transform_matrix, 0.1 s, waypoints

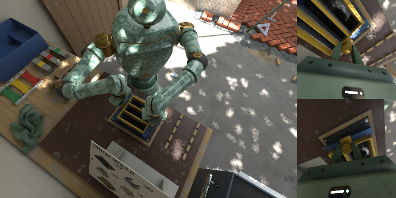R 427 -208 114, 1 0 -100, -54 84 0, 31. L 560 -74 119, 0 0 -100, 23 97 0, 30. Base. Camera 743 -165 815, -40 13 -91, 25 97 3
right matrix: -0.839 -0.544 0.007 0.427 -0.544 0.839 0.003 -0.208 -0.008 -0.001 -1.000 0.114; gripper: 0.031
left matrix: -0.973 0.231 0.000 0.560 0.231 0.973 -0.001 -0.074 -0.001 -0.001 -1.000 0.119; gripper: 0.030
base: 0.000 0.000 0.000

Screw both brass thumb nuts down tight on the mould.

right matrix: -0.849 -0.529 0.006 0.427 -0.529 0.849 0.003 -0.208 -0.007 -0.001 -1.000 0.114; gripper: 0.000
left matrix: -0.968 0.252 -0.003 0.560 0.252 0.968 0.000 -0.074 0.003 0.000 -1.000 0.117; gripper: 0.000
